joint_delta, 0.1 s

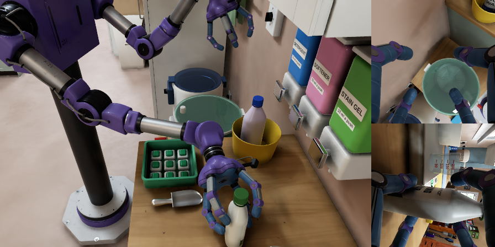R joints 46 2 45 -52 -70 145, 863 -500 988, 50 -83 -26, -52 -52 68, 84, tips 0 -51 179, 54 0 179, 0 53 179, -54 0 179. L joints 52 -11 93 107 156 -143, 735 170 1197, 50 -6 -87, 15 -98 16, 100, tips 0 60 179, 59 0 179, 0 -59 179, -59 0 179. Camera 858 -929 1622, -23 75 -62, 96 28 -1

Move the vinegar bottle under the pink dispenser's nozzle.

R499500502501500499490t500506500i495500500m500495500r505500500 L500500500500500500499t500500500i500500500m500500500r500500500
